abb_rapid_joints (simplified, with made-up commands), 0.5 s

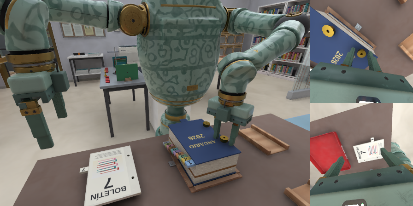R joints -1 98 -5 107 -113 93 83, 363 -500 230, -1 0 -100, -100 9 1, 110. L joints 88 -1 -109 81 109 -84 39, 418 -61 106, 1 0 -100, 94 35 1, 38. Torso joints 379. Base. Camera 713 -401 403, -86 33 -40, 37 93 -3
T_ROB_R: MoveAbsJ [-0.9,98.1,-4.5,106.7,-113.0,93.4,83.4], v10, fine, tool0;
T_ROB_R: g_MoveTo 110.0;
T_ROB_L: MoveAbsJ [88.0,-1.4,-108.6,81.1,109.0,-83.8,39.5], v10, fine, tool0;
T_ROB_L: g_MoveTo 38.2;
Set_torso [378.8];
Set_base [0.0,0.0,0.0];

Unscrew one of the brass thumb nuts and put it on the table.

T_ROB_L: MoveAbsJ [83.0,-0.1,-102.1,81.0,106.0,-91.3,-20.4], v60, fine, tool0;
Set_base [-0.1,-0.1,0.0];
